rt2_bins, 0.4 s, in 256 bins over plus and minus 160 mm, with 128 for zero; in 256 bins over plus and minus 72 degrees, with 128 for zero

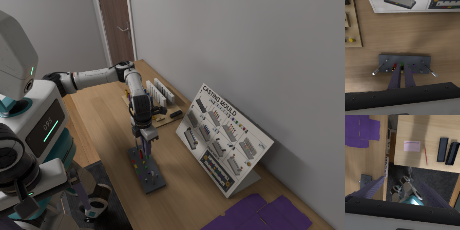R 320 -300 313, 0 0 -100, -82 -57 0, 128. L 458 79 100, -1 1 -100, 65 -76 -1, 12. Base. Camera 599 -490 822, -4 74 -67, 100 6 0

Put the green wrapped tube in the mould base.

0 128 128 128 128 128 128 0 126 106 120 128 128 128 255 128 128 128
